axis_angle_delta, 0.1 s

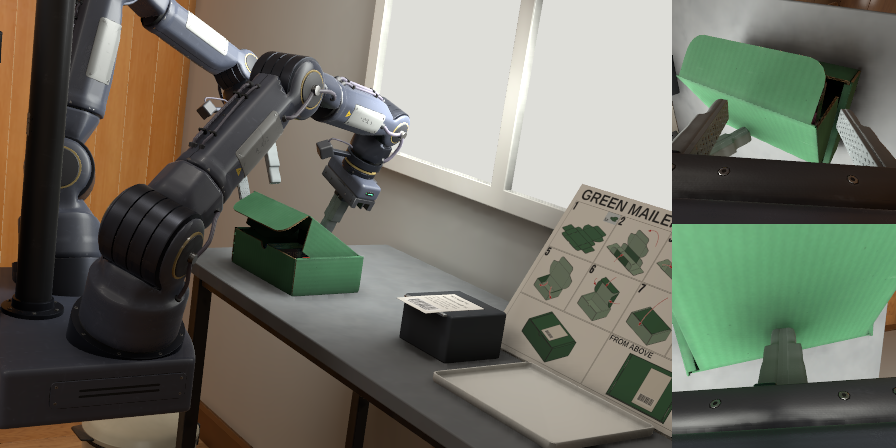R 539 131 102, -19 33 -92, -5 94 34, 0. L 438 221 155, 7 -49 -87, -5 87 -49, 100. Base. Camera -486 -1507 524, 52 82 -21, 85 -51 13

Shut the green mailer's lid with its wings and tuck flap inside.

right position: -0.1 0.0 0.0; rotation: 0.80 0.56 0.23 0.1; gripper: 0.0
left position: -0.5 -0.3 2.3; rotation: 0.94 -0.31 0.17 5.6; gripper: 6.0
